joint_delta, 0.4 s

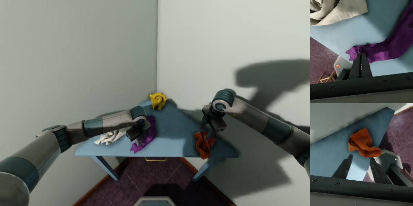R joints 38 47 -52 118 -121 100 -46, 491 -275 943, 0 0 -100, -98 -21 0, 58. L joints 46 25 -77 101 -128 96 -66, 479 96 837, -7 8 -99, 67 -74 -10, 3. Torso joints 875. Base. Head 0 49. Camera 134 -1 1598, 66 0 -75, 0 -100 0

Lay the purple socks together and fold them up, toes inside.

L538440495419547560489499 B500500500
